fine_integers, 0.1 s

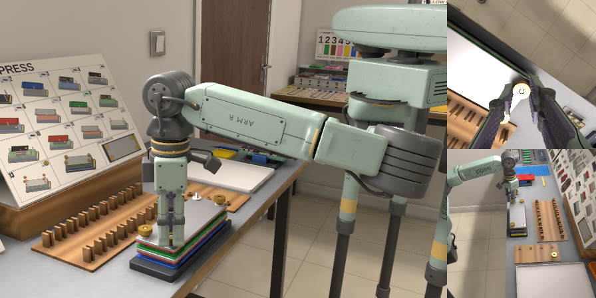R 728 -29 935, 0 0 -100, 44 90 0, 24. Base. Camera 1034 572 1306, -54 -78 -31, -83 56 3
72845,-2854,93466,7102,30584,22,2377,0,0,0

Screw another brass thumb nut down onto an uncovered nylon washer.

72840,-2926,93481,10426,29614,20,1230,0,1,-1
